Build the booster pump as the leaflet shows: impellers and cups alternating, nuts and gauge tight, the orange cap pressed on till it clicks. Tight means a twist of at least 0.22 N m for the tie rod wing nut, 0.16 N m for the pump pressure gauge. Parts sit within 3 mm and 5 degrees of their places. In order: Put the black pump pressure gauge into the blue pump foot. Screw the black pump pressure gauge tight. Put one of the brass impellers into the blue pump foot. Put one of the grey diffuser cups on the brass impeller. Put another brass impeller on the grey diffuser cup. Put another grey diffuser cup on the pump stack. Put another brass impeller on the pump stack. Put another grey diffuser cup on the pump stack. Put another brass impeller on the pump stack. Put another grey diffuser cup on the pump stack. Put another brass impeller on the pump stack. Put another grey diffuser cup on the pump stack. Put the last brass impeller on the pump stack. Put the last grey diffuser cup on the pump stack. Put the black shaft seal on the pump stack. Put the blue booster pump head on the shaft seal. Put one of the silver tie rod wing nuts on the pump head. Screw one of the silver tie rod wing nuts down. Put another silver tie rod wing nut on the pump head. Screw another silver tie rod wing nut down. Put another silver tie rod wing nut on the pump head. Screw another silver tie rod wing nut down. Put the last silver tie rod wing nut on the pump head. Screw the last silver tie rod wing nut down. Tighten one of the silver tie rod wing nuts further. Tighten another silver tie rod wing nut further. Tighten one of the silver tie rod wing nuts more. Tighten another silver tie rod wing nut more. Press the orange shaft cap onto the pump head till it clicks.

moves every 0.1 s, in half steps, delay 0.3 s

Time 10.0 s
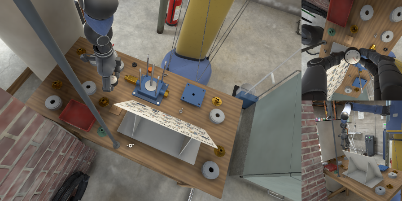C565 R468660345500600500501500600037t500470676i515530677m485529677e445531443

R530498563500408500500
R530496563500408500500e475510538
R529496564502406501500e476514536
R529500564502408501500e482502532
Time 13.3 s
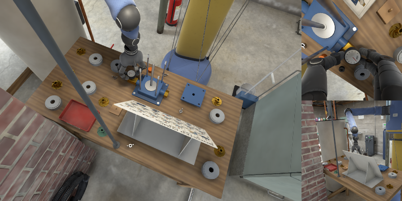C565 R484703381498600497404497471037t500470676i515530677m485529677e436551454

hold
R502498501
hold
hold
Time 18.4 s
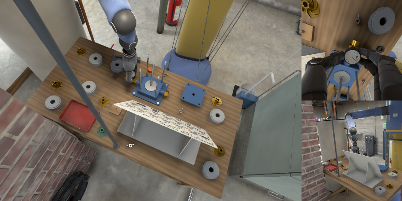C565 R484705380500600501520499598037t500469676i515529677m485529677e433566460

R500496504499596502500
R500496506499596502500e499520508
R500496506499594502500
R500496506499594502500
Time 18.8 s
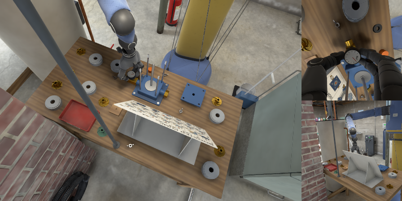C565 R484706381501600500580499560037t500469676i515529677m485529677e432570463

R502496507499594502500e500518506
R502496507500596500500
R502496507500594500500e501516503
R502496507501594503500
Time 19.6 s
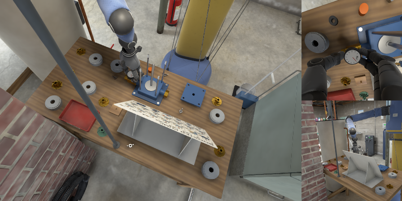C565 R483706381500600500569500428037t500470676i515530677m485529677e431577467

hold
hold
R503496503502500501500t500516495i500486496m500488497
R503494503502498501500t500503500i500498500m500498500
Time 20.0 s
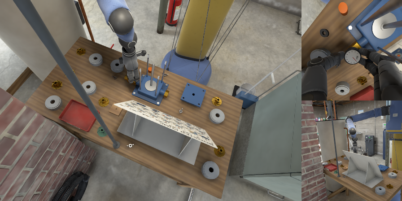C565 R483706381500600499537499407037t500470676i515530677m485529677e431578468

R503494503502492501500t500499500i500501500m500501500
R503494503502484501500t500498500i500502500m500502500
R504496501502470501500t500497500i500503500m500503500
R504498501500454500500t500497500
R502498501500432500500
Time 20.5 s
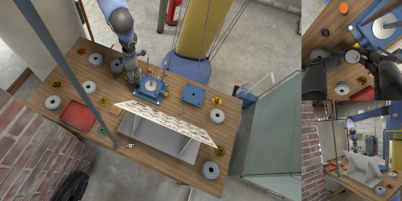C565 R483705381500600500539500408040t500468676i515532678m485531678e431578467

R502496501499414502500i500500499e500486494
R502496501499406502500i500499500
R502496501500406500500m500501500
R502496501500406500500t500499500i500501501e500484494
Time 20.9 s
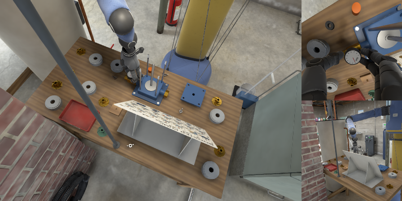C565 R483705382500600500568500427046t500465676i515534678m485533678e431577467

R502496501500406500500m500502500
R503496499500406500500t500498500
R503496499500406500500i500501500e504488489
R504496501500406500500
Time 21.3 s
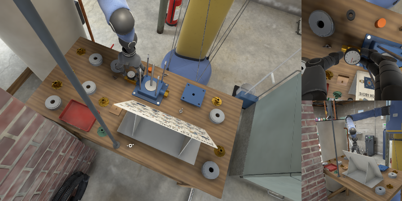C565 R483705381500600500600500490047t500465676i515534678m485534678e431574465

R504496500500406500500
R504498501499406502500e505486487
R504496501499406502500
R504496501500406500500e504484489
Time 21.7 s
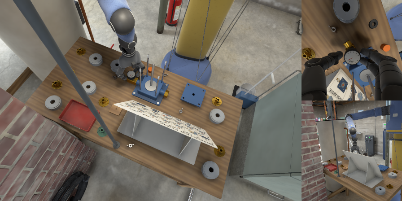C565 R483705381500600500581500559050t500463676i515535678m485535678e432570463

R504496501500406500500
R504496501500406500500
R504498501500406500500e504484491
R504496501500406500500
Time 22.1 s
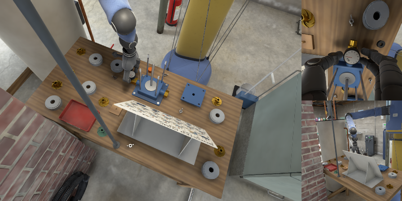C565 R484705381500600500512500599050t500463676i515535678m485536678e433565460

R504496501500408500500e504478491
R504496501500406500500
R503496503500406500500
R503498503500406500500
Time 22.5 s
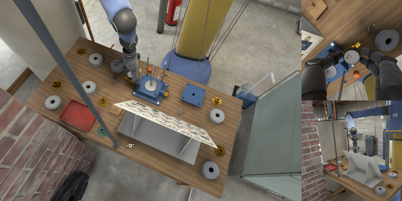C565 R484705381500600500451500587050t500463676i515535678m485536678e433562459

R503498503500406500500e507482488
R503496503500404500500
R504496501500408500500e508478486
R502496501500440500500
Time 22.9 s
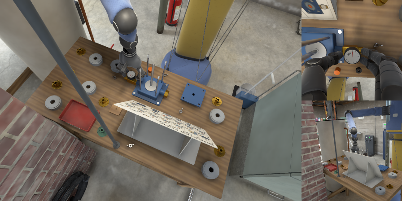C565 R484705381500600500406500533050t500463676i515535678m485536678e434558457

hold
R501496503500498500500
R501496503500500500500
hold
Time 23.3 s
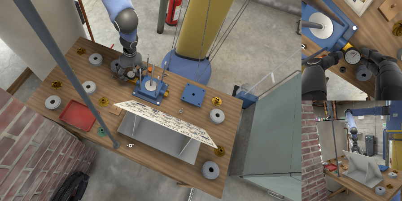C565 R484705381500600500404500472050t500463676i515535678m485536678e436553454

Rt500503500i500497500m500497500
R504498501500504500500t500505500i500495500m500495500
R504500501500510500500
R504500501500524500500t500504500i500495500m500496500
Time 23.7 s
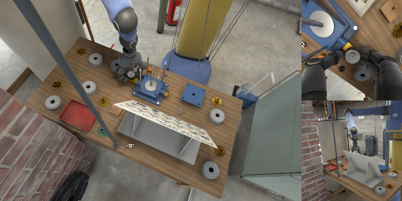C565 R484705381500600500404500470050t500463676i515535678m485535678e436553454

R504498501500540500500t500504500i500501500m500501500
R504498501500562500500t500500501i500499500m500499500
R502498501500584500500t500509497i500492498m500492498
R500498500499594502500t500520493i500482495m500483495e498524506
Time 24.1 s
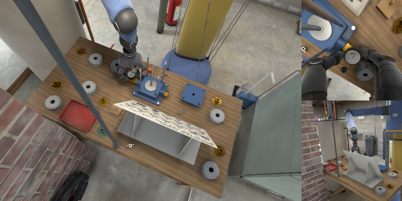C565 R484706381500600500401500484041t500468676i515532678m485532678e436554454

R502498501499596502500t500529488i500476492m500478493
R502496501500594500500t500527489i500478493m500480494
R500494500500594500500t500527490i500478493m500480494e494522511
R499496502500594500500t500526490
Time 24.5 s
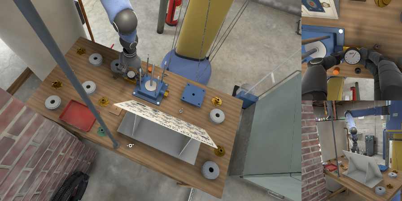C565 R484706381500600500411500546038t500469676i515530678m485529677e434558456

R499494502500596500500m500481494
R499496502500596500500i500480494m500482495e496516511
R499496502499596502500t500526491
R499496504499594502500t500525491
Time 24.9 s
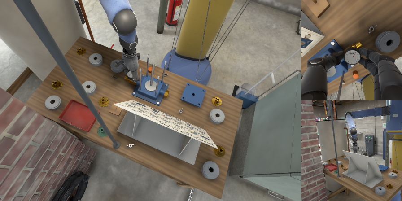C565 R484706381500600500464500593037t500470676i515530678m485529677e433563459

R499494504500594500500
R499496504500594500500e496516511
R498496506500594500500
R498496506500596500500t500524491i500481494m500483495
